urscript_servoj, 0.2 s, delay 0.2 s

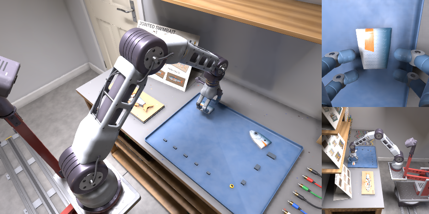R joints 7 39 89 4 52 -9, 924 -65 33, 0 5 -100, 100 -1 0, 53, tips 18 -35 134, 18 34 134, -18 35 134, -18 -35 134. Torso joints 303. Base. Camera 290 -466 806, 44 54 -72, 70 -71 -9
servoj([0.1260, 0.6834, 1.5606, 0.0629, 0.9095, -0.1592])
rq_move(148)
set_thumb([0.018, -0.035, 0.134])
set_index([0.018, 0.034, 0.134])
set_middle([-0.018, 0.035, 0.134])
set_ring([-0.018, -0.035, 0.134])
set_torso([0.303])
set_base([0.000, 0.000, 0.0000])

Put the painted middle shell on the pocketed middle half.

servoj([0.1261, 0.7186, 1.5770, 0.0654, 0.8585, -0.1723])
set_base([0.000, 0.000, -0.0001])
